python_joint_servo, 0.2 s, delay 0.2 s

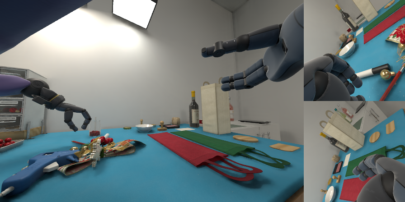R joints 105 34 -75 143 -151 86 6, 503 -18 224, 47 88 -7, 79 -45 -40, 83, tips 17 -11 104, 26 92 107, 7 92 107. L joints 82 91 -63 100 108 -45 -22, 558 481 70, 19 -10 -98, -89 40 -22, 12, tips 17 -27 104, 26 -55 106, 7 -55 106. Torso joints 158. Camera 270 34 144, 92 37 8, 38 -93 0
right.servo_j([1.839, 0.586, -1.311, 2.490, -2.631, 1.505, 0.108])
right.gripper.move(0.083)
right.move_thumb(0.017, -0.011, 0.104)
right.move_index(0.026, 0.092, 0.107)
right.move_middle(0.007, 0.092, 0.107)
left.servo_j([1.426, 1.586, -1.098, 1.739, 1.882, -0.789, -0.382])
left.gripper.move(0.012)
left.move_thumb(0.017, -0.027, 0.104)
left.move_index(0.026, -0.055, 0.106)
left.move_middle(0.007, -0.055, 0.106)
torso.move(0.158)

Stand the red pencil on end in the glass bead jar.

left.servo_j([1.451, 1.563, -1.054, 1.909, 1.448, -0.932, 0.190])
left.gripper.move(0.017)
left.move_thumb(0.017, -0.024, 0.106)
left.move_index(0.026, -0.056, 0.107)
left.move_middle(0.007, -0.056, 0.107)
